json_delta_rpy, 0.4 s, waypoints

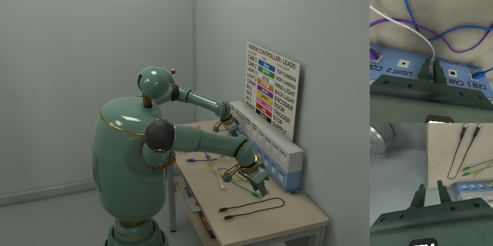R 409 -429 1017, 41 10 -90, -24 97 0, 31. L 633 267 858, 43 1 -90, -1 100 0, 12. Base. Camera -136 -1414 1766, 25 88 -40, 96 -28 -3

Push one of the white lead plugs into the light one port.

{"right": {"position": {"x": 0.1, "y": 0.1, "z": -0.1}}, "left": {"position": {"x": 10.3, "y": 0.0, "z": -0.3}, "rotation": {"roll": 0.0, "pitch": 0.0, "yaw": -0.1}, "grip": 0.00}, "base": {"forward": -0.2, "left": 0.0, "turn_left": 0.0}}
